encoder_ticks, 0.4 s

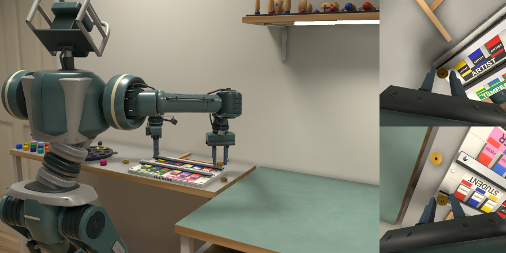R joints 90 69 -103 96 -91 77 -6, 448 -396 53, 0 0 -100, -55 84 0, 33. L joints 81 -4 -91 63 82 -86 7, 487 -82 53, 0 0 -100, -87 -50 0, 33. Torso joints 361. Base. Camera -1063 -906 514, 90 38 -19, 39 -92 1
3072,2831,872,3139,1007,2923,1980,33,2967,2000,1015,2763,2979,1073,2128,33,361,0,0,2048

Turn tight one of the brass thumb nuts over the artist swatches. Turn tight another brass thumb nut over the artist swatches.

3090,2831,850,3143,1010,2915,1416,0,2961,2000,1028,2763,2967,1064,2699,0,360,0,0,2048
